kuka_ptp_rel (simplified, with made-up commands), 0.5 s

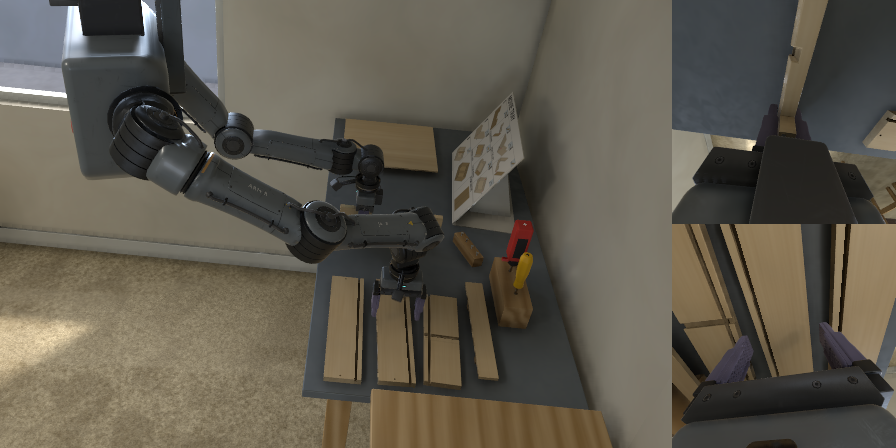R joints 59 21 -69 45 -74 -26 32, 577 -232 57, 0 -1 -100, -95 30 0, 94. L joints 34 -7 -10 52 -4 -87 -3, 599 122 56, -1 0 -100, -32 -95 0, 19. Torso joints 540. Base. Camera 44 -1272 1192, 26 75 -61, 96 -26 8

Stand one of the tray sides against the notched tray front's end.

R: PTP_REL {A1 -0.57, A2 -4.79, A3 -2.03, A4 -10.47, A5 5.11, A6 2.25, A7 -6.53}
L: PTP_REL {A1 -0.14, A2 0.09, A3 -0.16, A4 -2.52, A5 0.34, A6 3.56, A7 0.23}
L: GRIP(0.0)
